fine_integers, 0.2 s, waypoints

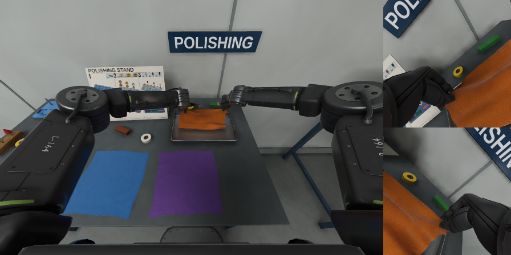R 688 -178 106, 14 0 -99, 99 4 14, 0, tips 12 31 105, 18 43 106, 3 41 106, -11 38 102, -23 40 91. L 671 34 106, 14 1 -99, -99 -5 -14, 1, tips 13 -29 105, 18 -43 106, 3 -42 106, -11 -39 103, -24 -40 92. Base. Head 0 48. Camera 134 -1 565, 67 0 -75, 0 -100 0
68781,-17780,10640,21061,21868,1524,0,1243,3096,10521,1760,4289,10573,270,4098,10616,-1100,3772,10243,-2286,3980,9130,67108,3372,10639,-22016,20873,-1502,51,1319,-2933,10469,1843,-4272,10571,343,-4216,10580,-1108,-3880,10284,-2361,-3964,9170,0,0,0,-14,8376

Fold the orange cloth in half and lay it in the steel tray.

70769,-17526,12724,20283,20386,3568,0,1355,4683,9938,1679,3463,10264,363,3517,10320,-1098,3845,10227,-2315,4065,9172,70665,3785,12776,-20373,20213,-3610,0,1395,-4326,9989,1715,-3463,10282,375,-3801,10382,-1089,-3862,10218,-2334,-4037,9168,10,-60,-2,-19,8375
